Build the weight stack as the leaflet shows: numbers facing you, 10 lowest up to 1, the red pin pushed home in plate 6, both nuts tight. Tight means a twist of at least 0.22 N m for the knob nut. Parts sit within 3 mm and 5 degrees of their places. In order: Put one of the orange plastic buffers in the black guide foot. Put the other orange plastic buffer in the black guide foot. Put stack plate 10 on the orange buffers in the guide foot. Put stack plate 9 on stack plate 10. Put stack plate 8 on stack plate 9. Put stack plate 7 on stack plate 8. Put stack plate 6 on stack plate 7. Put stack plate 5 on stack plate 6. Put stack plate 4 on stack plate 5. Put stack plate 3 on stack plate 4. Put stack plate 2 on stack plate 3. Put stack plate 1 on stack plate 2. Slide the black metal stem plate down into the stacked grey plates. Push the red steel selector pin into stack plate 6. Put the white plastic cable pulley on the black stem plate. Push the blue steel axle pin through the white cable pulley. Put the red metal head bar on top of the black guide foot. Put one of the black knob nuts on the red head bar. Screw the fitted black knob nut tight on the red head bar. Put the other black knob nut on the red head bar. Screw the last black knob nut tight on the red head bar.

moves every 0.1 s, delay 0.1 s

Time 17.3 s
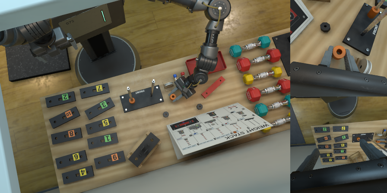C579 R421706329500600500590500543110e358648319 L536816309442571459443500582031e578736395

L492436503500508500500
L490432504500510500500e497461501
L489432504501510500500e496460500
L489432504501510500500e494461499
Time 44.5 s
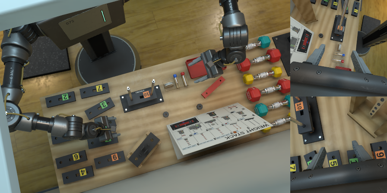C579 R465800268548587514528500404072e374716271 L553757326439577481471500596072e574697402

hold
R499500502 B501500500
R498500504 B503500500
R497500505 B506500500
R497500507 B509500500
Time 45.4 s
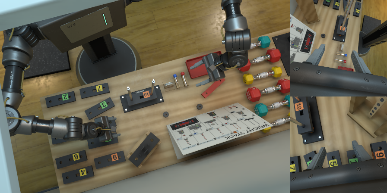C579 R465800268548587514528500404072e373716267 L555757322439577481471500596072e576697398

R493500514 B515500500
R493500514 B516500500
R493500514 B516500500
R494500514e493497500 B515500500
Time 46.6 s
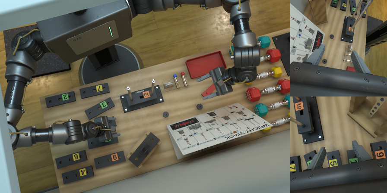C579 R465800268548586514528500404072e374715253 L562757307439577482471500596072e583697384

hold
hold
hold
R500500499
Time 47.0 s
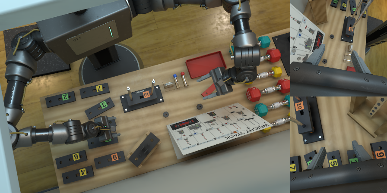C579 R465800268548586514528500404072e374715253 L562757308439577481471500596072e583697384

R498501492
R496502483499500502500
R493505468498500506500
R490507455497500510500
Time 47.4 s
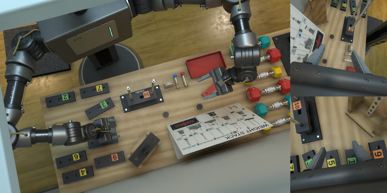C579 R464800265547587514528500404072e373715253 L562757308439577481471500596072e583697384

R487510444496501515500
R485512438495501519500
R485516440494501522500
R487520448493500522500
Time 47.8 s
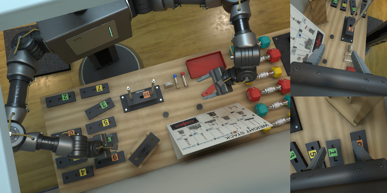C579 R459804243530595509528500404072e383712253 L562757307439577481471500596072e583697384

R489524461493500519500e553513507
R493526476495500514500e539523505
R495523488497501509500e522524502
R497517496e512517501
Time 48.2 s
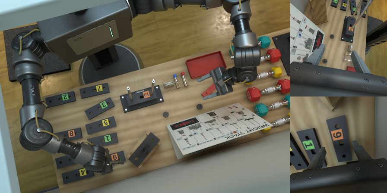C579 R454813227504600502527500404072e403716256 L562757308439577481471500596072e583697384

R499509500499500502500e504509500
hold
R500500501
hold
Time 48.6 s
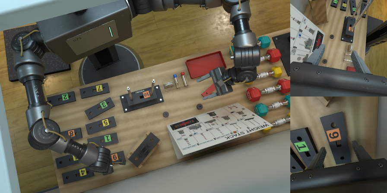C579 R454818226500600500527500404072e406721256 L562757307439577481471500596072e583697384

hold
R500506500
R500512500
R500516500
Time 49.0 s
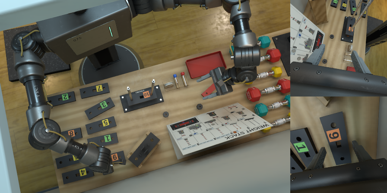C579 R454819226500600500527500404072e407722256 L562757308439577481471500596072e583697384

R500516500
R500513500
R500508500
R500504500
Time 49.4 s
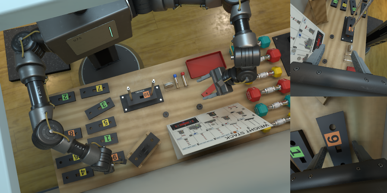C579 R454825226500600500527500404072e408726256 L562757307439577481471500596072e583697384

hold
hold
R500500501500499500460
R500500501500499500460
R500499500500500500460
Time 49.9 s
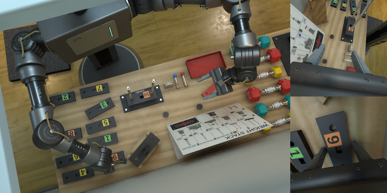C579 R454826226500600500528500404072e408727256 L562757307439577481471500596072e583697384

hold
R500500500500500500460
R500500500500500500490
R500500500500500500490
R500500500500500500490
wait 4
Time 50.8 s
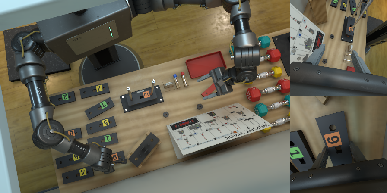C579 R454826226500600500527500404056e408727256 L562757307439577481471500596072e583697384

R500497500500501500500
R500493500500503500500
R500489500500507500500
R501484499500511499500
R501484498499516500500
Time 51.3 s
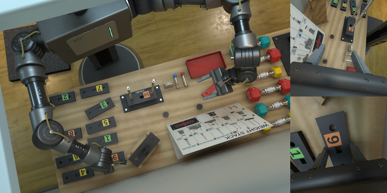C579 R454825226500600500523500403056e408726256 L562757307439577482471500596072e583697384

R503482495499519500500
R505487492500520500500
R506492490500520500500
R506498491500517500500
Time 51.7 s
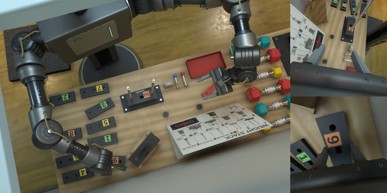C579 R455819223500600500497500400056e408725256 L562757307439577482471500596072e583697384

R506499491499513500500
R504499493500507500500
R503498495500503500500
R501502498
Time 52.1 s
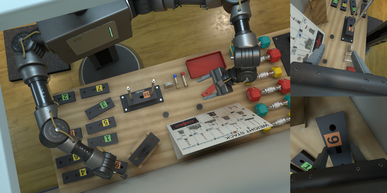C579 R457820220500600500478500402056e414728258 L562757307439577482471500596072e583697384

R500506500499501500500
R499509501
R500507500
R500505500
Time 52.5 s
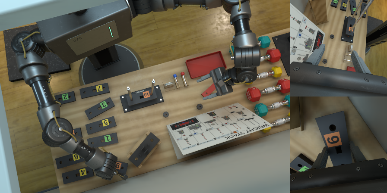C579 R458824219500600500477500403056e415731258 L562757307439577482471500596072e583697384

R500502501
hold
hold
hold
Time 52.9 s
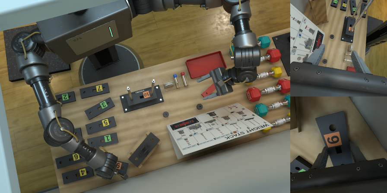C579 R458826219500600500477500403056e416733259 L562757307439577481471500596072e583697384

R500497500
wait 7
R500496501500500500516
R500499501
hold
hold
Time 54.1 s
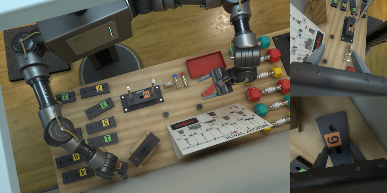C579 R458826219500600500477500403061e416733259 L562757307439577482471500596072e583697384

hold
R499499500500500499500
R500495500499500497500
R501490499498500491500
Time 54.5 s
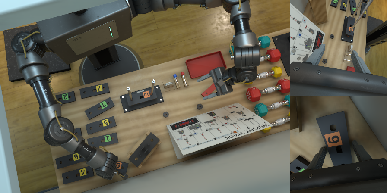C579 R458825219500600500477500403072e415732259 L562757307439577481471500596072e583697384

R503486500497500485500
R505483499495500477500
R508483498493500470500
R508484498492500466500
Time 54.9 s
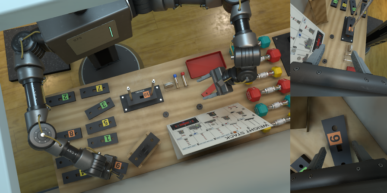C579 R459820219520598495477500403072e397729253 L562757308439577481471500596072e583697384

R507486499492500464500
R504489500492500463500
R501493500492500464500
R497497500493500468500
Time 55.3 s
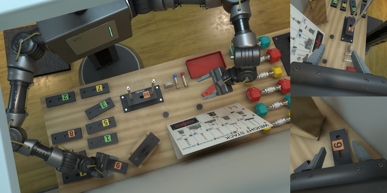C579 R462814218563576485477500403072e365739253 L562757307439577481471500596072e583697384

R494502501494500473500
R492505502495500480500
R492506502496500487500
R495504501498500493500
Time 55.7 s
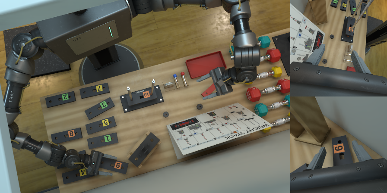C579 R460814218586546479477500403072e349755259 L562757307439577481471500596072e583697384

hold
hold
hold
R499507501
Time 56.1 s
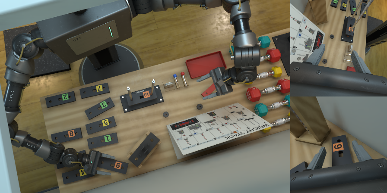C579 R459815219589541479476500403072e347758260 L562757307439577481471500596072e583697384

R499512501
R499517500
R499517499
R500514501
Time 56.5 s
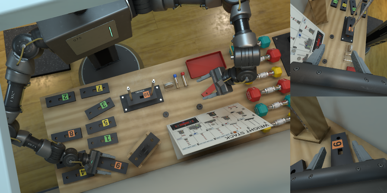C579 R458819219589541479476500403072e348760261 L562757307439577481471500596072e583697384

R500508500
hold
hold
R500500500
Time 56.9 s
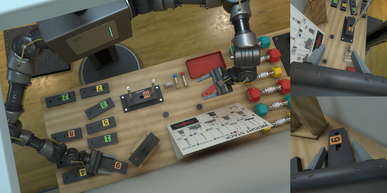C579 R458824219589541479477500403072e349763261 L562757307439577481471500596072e583697384

R500500500500500500460
R500500500500500500460
R500500500500500500460
R500500500500500500460
R500500501500500500490
